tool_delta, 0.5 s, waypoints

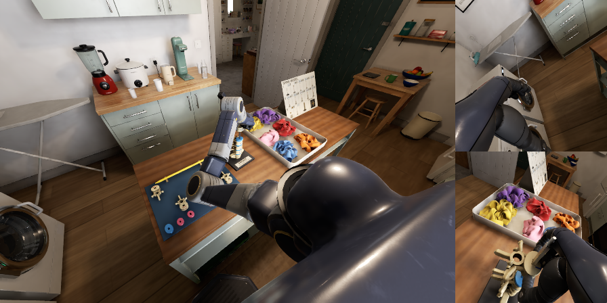R 62 461 632, -18 95 24, 80 0 59, 24, tips 16 20 107, 16 74 107, 6 45 63, -10 42 56, -22 42 51. L -564 264 48, 0 100 0, 64 0 -76, 96, tips 15 12 123, 21 -106 124, 4 -106 125, -13 -107 122, -28 -104 102. Base. Head -40 45. Camera 1537, 0 70 71, 100 0 0

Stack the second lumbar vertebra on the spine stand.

R483500554500500500485t501506498i501495499m500500500r500500500l501500500 L500500500500500500500 B500500500 E500500
